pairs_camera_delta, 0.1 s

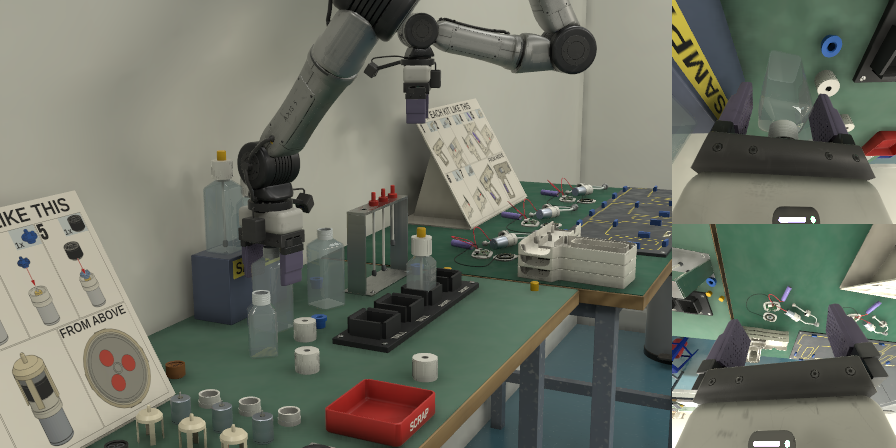R 171 -228 1946, 2 98 21, 15 -21 96, 94. L -100 76 1468, 2 98 21, 75 12 -64, 70. Base. Camera 479, -2 -98 -21

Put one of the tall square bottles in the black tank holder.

R: position x=+0 y=+0 z=+0 | L: position x=+0 y=+0 z=+0 rotation rx=+0.0 ry=+0.2 rz=+0.0 grip=-27 | base forward=+0 left=+0 turn_left=+0.0
